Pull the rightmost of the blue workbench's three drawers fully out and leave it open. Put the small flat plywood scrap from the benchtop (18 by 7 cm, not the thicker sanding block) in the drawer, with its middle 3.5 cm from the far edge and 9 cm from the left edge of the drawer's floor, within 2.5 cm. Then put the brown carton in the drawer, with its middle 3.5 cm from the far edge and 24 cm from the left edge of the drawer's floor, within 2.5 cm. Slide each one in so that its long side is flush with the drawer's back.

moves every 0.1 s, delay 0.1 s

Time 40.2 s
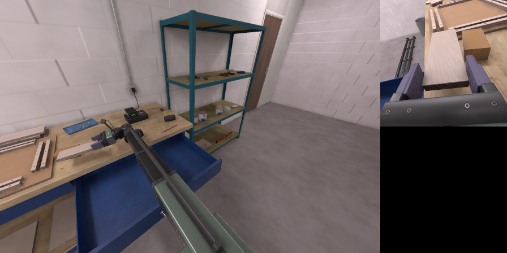C531 R368616387418516445445500583070e426608393

R531504462502495498500
R530509465504495495500
R526516474506496492500
R520522484508497490500
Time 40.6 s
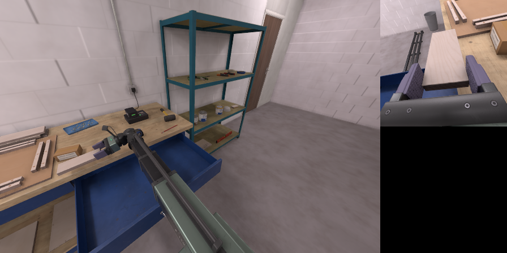C531 R382619371423522440439500579070e436608380

R515524494508498489500
R510521500508499490500
R505512502505499494500
hold
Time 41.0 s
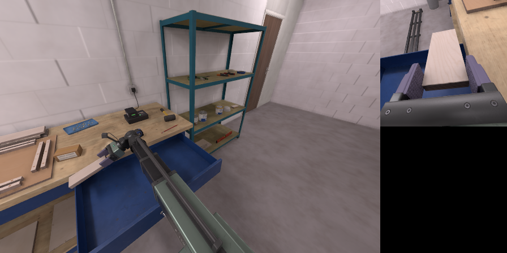C531 R388628369429541442437500577070e438608378

hold
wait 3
R500499499
hold
hold
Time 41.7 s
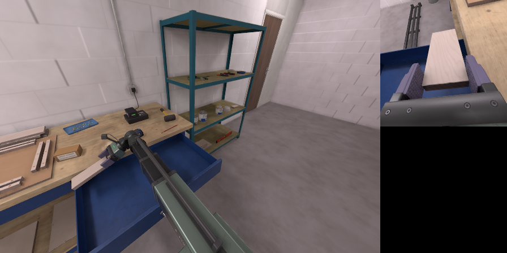C531 R388629369430542442436500577070e438608378

hold
R500501500
R500506500e500506500
R500513500e500513500
R500520500e500519500
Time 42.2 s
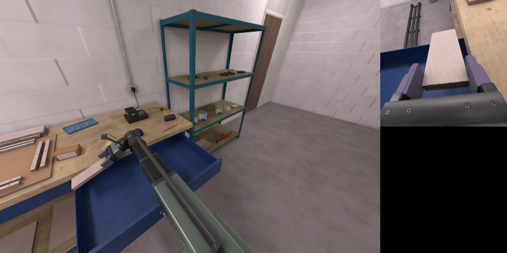C531 R388629369430542442436500577070e437608378

R500526500e500522499
R500529500e499522499
R500527500e500521499
R500524500e500521500
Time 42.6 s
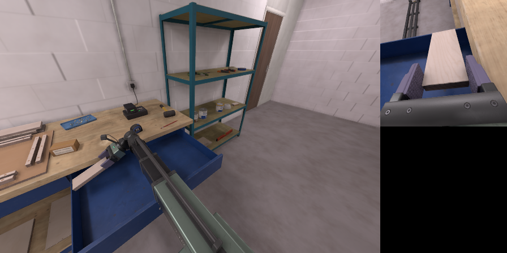C531 R387630369431544443436500577070e437607377

R500524500e500521500
R500524501e501521500
R500524500e500521500
R500524500e501521499
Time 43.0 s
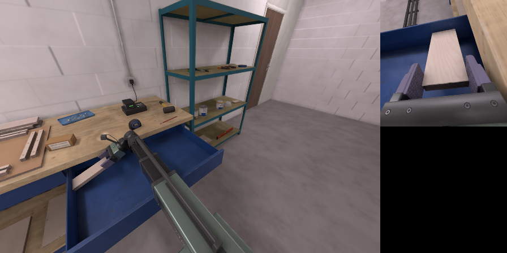C531 R387630369431543443436500577070e437607377

R500520500e501521500
R500514500e502517501
hold
hold
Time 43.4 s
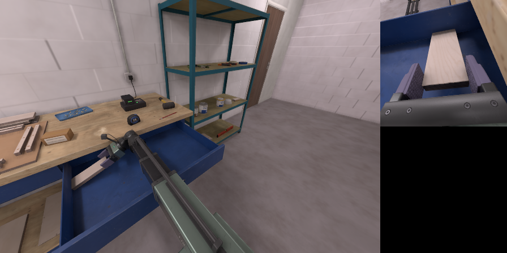C531 R387629369430542442436500577070e437608378

R501500500500500499504
R502507502503500496500
R502514502507500493500
R502520502509500490500
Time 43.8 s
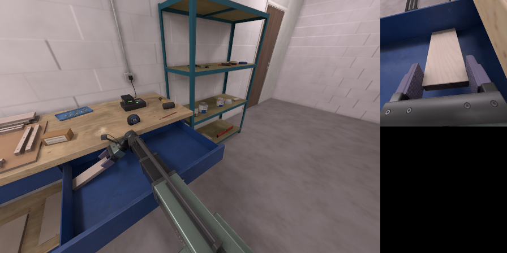C531 R388631369432547444436500577070e437608377

R501522501510500488500
R500521500509500488500
R500519500509500489500
R500518500509500489500
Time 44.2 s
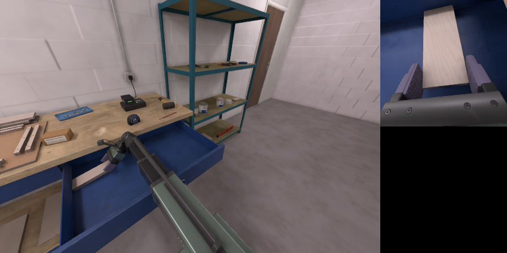C531 R388639370440564451437500577070e434608375

R500516500508500490500
R499510499505500494500
R499504499
hold
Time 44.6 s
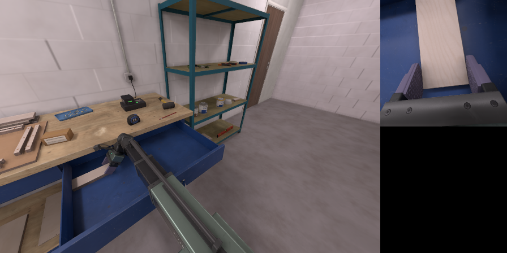C531 R388643370446572456437500577070e431608373

R500501500501500499500
R500502500501500499524
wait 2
R499501500501500499500
hold
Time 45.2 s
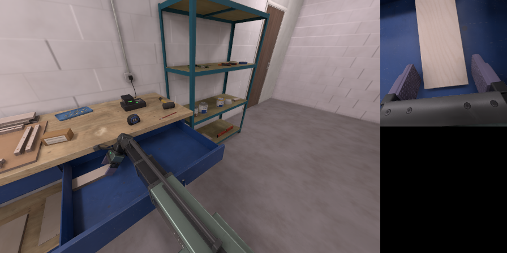C531 R388644370447572456437500577094e431608373

R500500500
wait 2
R494491494496500505500
R487483489492501511500
R485479488491503513500
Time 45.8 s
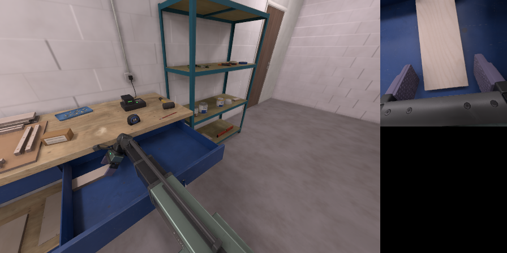C531 R385640367441566453437500578094e431608372

R485479488492505514500
R486484488497509512500
R488491489501513509500
R491493490504515507500
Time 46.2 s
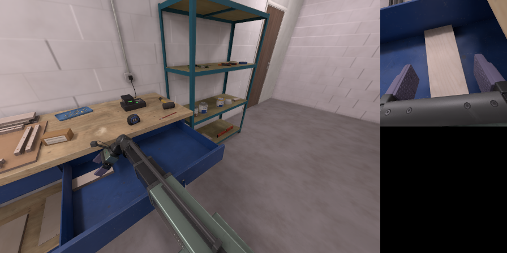C531 R380634363427553456446495584094e433608364

R493495493505516505500
R496496495505516504500
R498496495506516504500
R500497496507516504500
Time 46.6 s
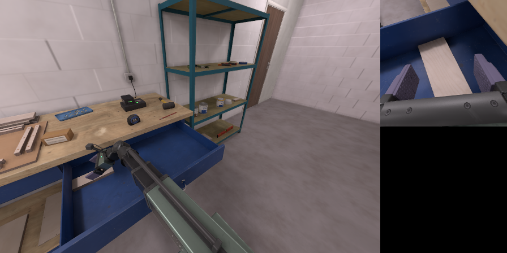C531 R377632360416549479468485593094e437608351

R501497496507516504500
R504497497507516503500
R506497497507515502500
R508496497507515501500
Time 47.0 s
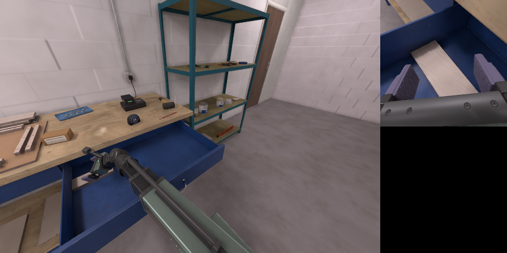C531 R378631358411546505492474596094e441608339

R510496497507516501500
R512497497507516500500
R513497496507515500500
R515497496507514500500
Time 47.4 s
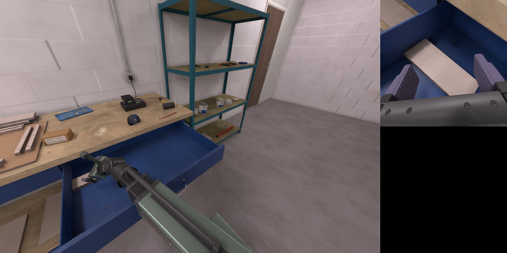C531 R383629357415543531515464592094e445608326

R514497497509511498500
R508498498521499490500
R503500500534486481500
R501500500539480477500
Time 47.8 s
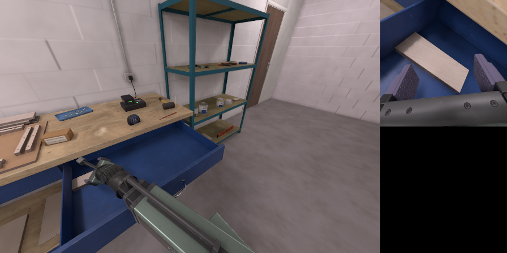C531 R388628356421541546514439578094e447608320

R500500500540480477500
R500500500539480477500
R500501500539479476500
R500501500540479476500
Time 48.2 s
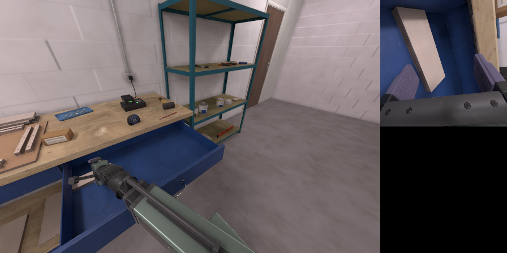C531 R388628356421541546468409526094e447608320

R500500500540479477500
R500500500540480477500
R500500500540480477500
R500500500539479477500
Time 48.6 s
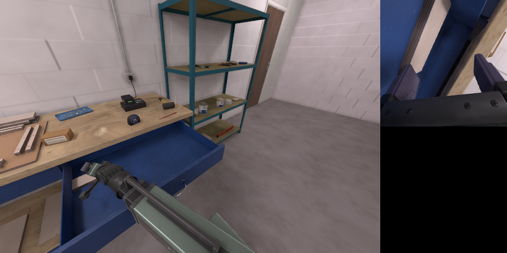C531 R388628356421541546440432458094e447608320

R500502501537481477500
R503510505523488479500
R508518508508497481500
R511521509502501482500
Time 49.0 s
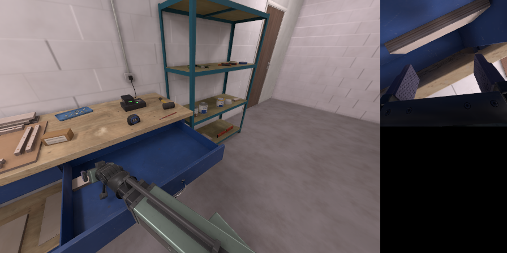C531 R389631357425546547439479423094e446608321

R511520508500501483500
R511520507499500483500
R511520506498500483500
R506519506493503486500
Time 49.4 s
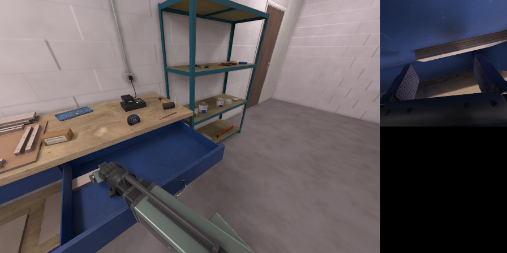C531 R394640360440564547436496424094e444608324

R500517506489507491500
R496510506492511497500
R494504505496515500500
R492503505496517503500
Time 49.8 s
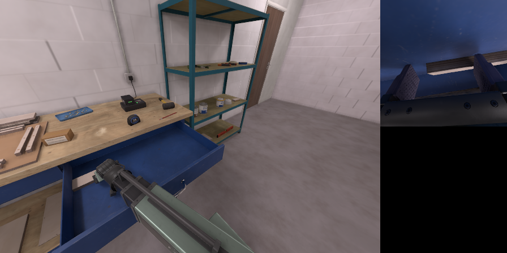C531 R394644363454574548426498432094e436608327

R491502505495517504500
R490502504495518505500
R488502502496518506500
R487501501496517507500
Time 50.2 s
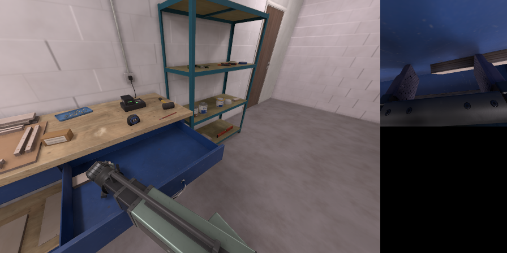C531 R392644365469574560410498457094e428608324

R486501501496516508500
R486501500497516508500
R486502499498517507500
R486502499498517507500
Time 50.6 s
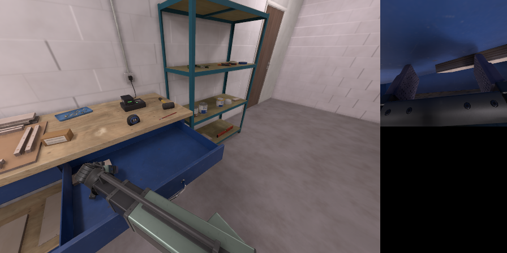C531 R389644366483573566402495481094e419608323

R485501499498516508500
R486501499498517508500
R488502497499515507500
R492501492500506503500
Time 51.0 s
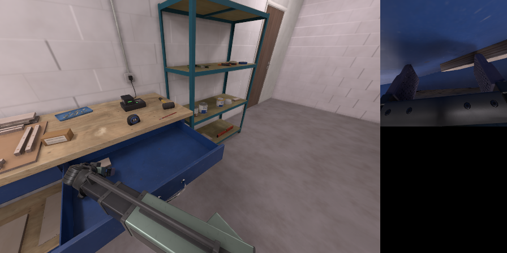C531 R386643367496572569400492502094e409608323

R496499489501497499500
R498497491502491497500
R498496496503487495500
R496498502502485496500
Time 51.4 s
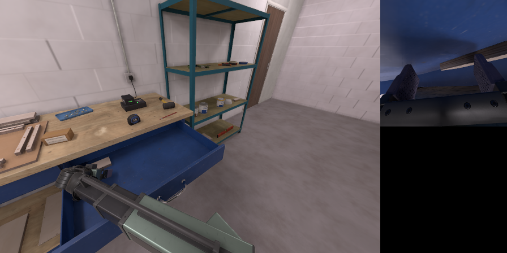C531 R385642363494570571400497495094e411608319

R495499508501484499500
R496500510500483500500
R496500509500483500500
R497499508500483501500
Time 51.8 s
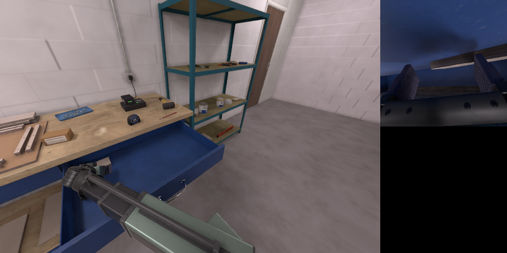C531 R383642366479570569405501470094e416608323

R497500507500483501500
R498500506500483500500
R498500505500483500500
R499500503500482500500
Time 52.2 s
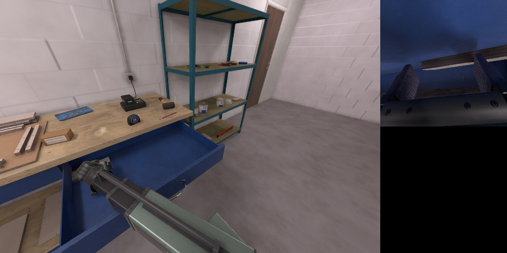C531 R382642369461569561416500446094e423608329

R500500502500482500500
R501500501500483500500
R502500501500484500500
R501500500500490501500
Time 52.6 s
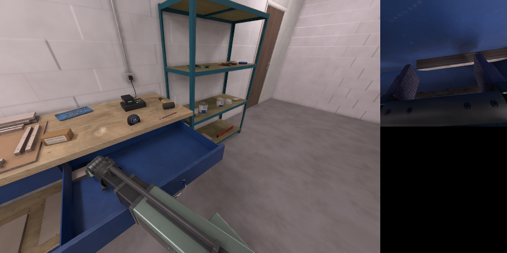C531 R382642370447570548433500426094e429608334

hold
hold
R503504505497503499500
R505508510494506497500
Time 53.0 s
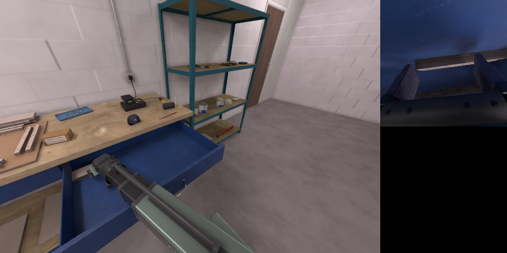C531 R382642370444570545437499422094e430608335

R505508512493507497500
R504507510494507498500
R501505508496511499500
R498505508497517501500
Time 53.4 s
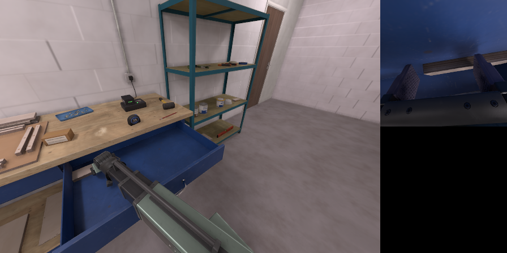C531 R383645375453575547427497431092e426608339

R496504508496519503500
R495503507495519504500
R494503506495519505500
R492503504495519506500
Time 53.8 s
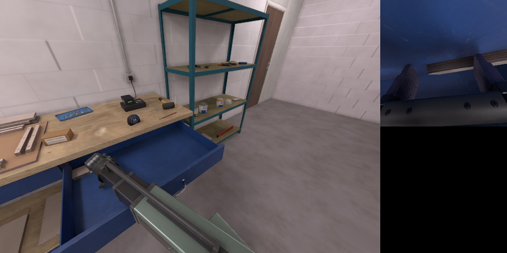C531 R381644377467574558412497453094e418608336

R491502502496519506500
R489502500496519507500
R487502499497519508500
R486502498497519508500
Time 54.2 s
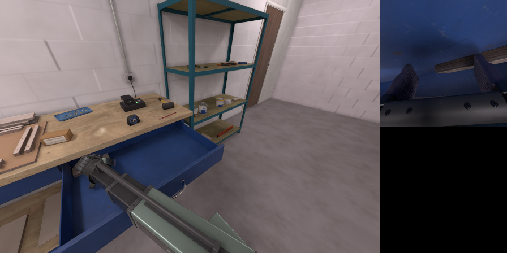C531 R379644379480574565403495476094e409609335

R485502497497518508500
R485503497497518507500
R485503496498518508500
R487502494499517507500
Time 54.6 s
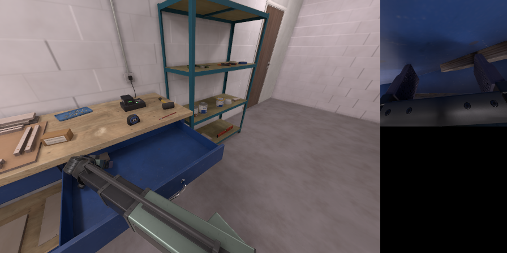C531 R376643378498573569400493505093e399608334

R495503487
R504502481499502503500
R505500480500495499500
R503498483501490496500
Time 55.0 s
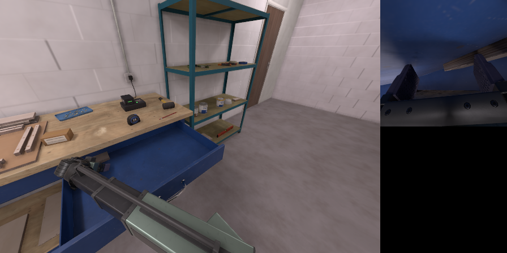C531 R377643374501572570401492510094e399608328

R501496487502486495500
R500496491503485496500
R500497495502484498500
R500498496501483500500
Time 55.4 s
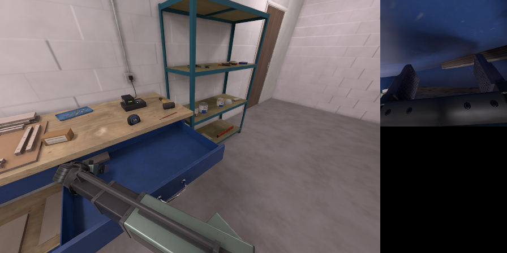C531 R377642369489569572401500485094e406608324

R500498495501483500500
R500499494502483500500
R500499492501483501500
R500498491501484501500
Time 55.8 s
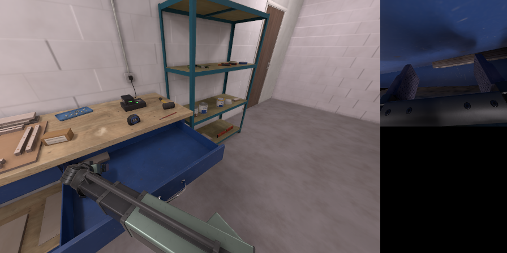C531 R377641367473567568407501462094e415608323

R500498495501490501500
hold
R500500500
hold
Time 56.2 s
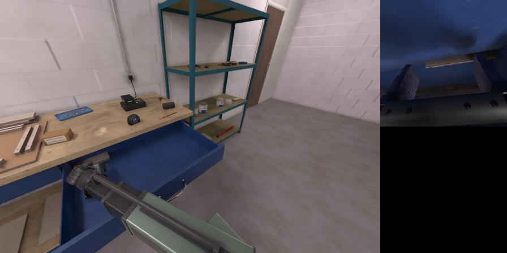C531 R377641365464566565413500451094e418608322

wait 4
R500500501499499499500
hold
R500500500500500500500
hold
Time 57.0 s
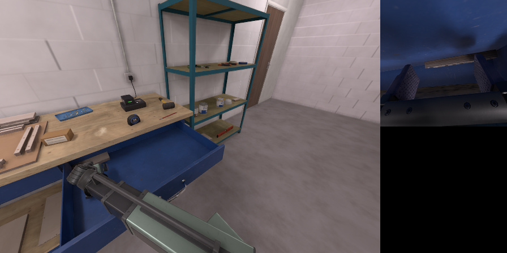C531 R377641365464567565413500451094e418608323

R500499500
R500496500e500496500
R500490500e500490500
R500484500e500484500
R500479500e501481499
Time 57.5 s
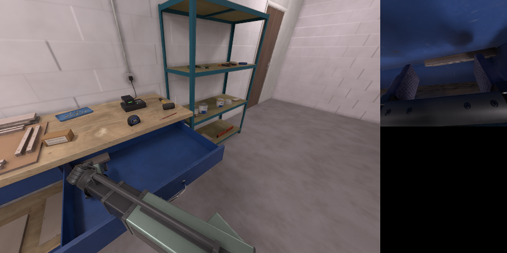C531 R377641365464567565413500451094e418607323

R500475500e501479499
R500472500e502478498
R500473500e501479498
R500474500e501479499
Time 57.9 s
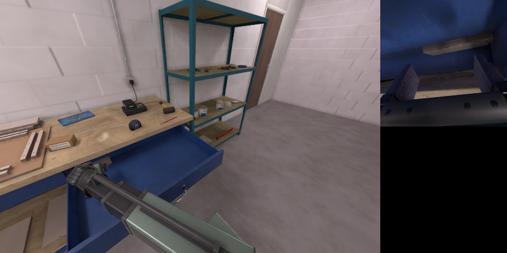C531 R377640365463566566413500451094e418607322

R500475500e501479500
R500474500e501479499
R500474500e501479499
R500475500e500479500
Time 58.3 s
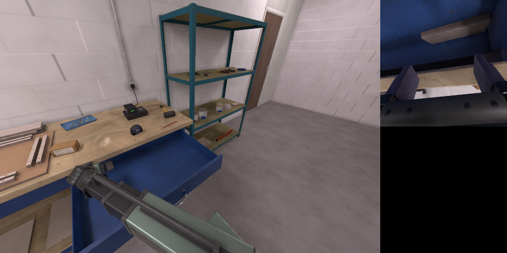C531 R377640365463565566413500451094e418608322

R500476500e500479500
R500475500e501479500
R500474500e501479499
R500474500e501479499
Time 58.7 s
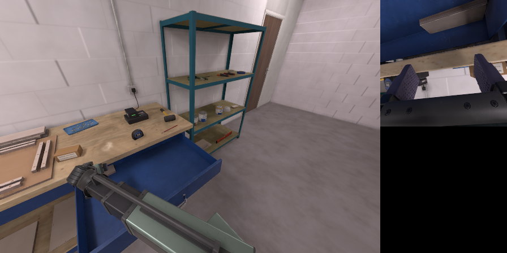C531 R377640365463566566413500451094e418607322

R500475500e500479500
R500476500e500479500
R500475500e500479500
R500476500e500479500
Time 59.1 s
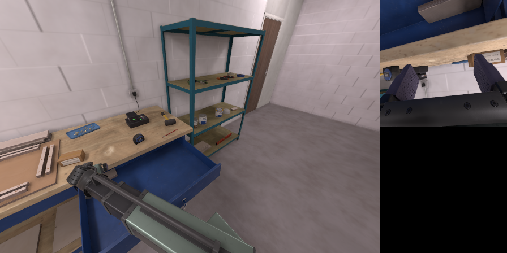C531 R377640365463566566413500451094e418607322

R500480500e499479501
R500486500e499484502
R500493500e500493501
hold
